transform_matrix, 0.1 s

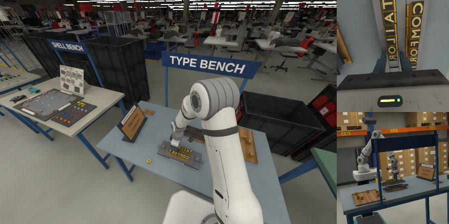R 414 296 42, 0 0 -100, -100 -2 0, 32. Base. Head 23 42. Camera 1 183 753, 68 29 -67, 39 -92 0
matrix: 0.016 -1.000 -0.002 0.414 -1.000 -0.016 -0.001 0.296 0.001 0.002 -1.000 0.042; gripper: 0.032
base: 0.000 0.000 0.000
head: 0.400 0.733

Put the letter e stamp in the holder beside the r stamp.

matrix: 0.016 -1.000 -0.002 0.415 -1.000 -0.016 -0.001 0.294 0.001 0.002 -1.000 0.058
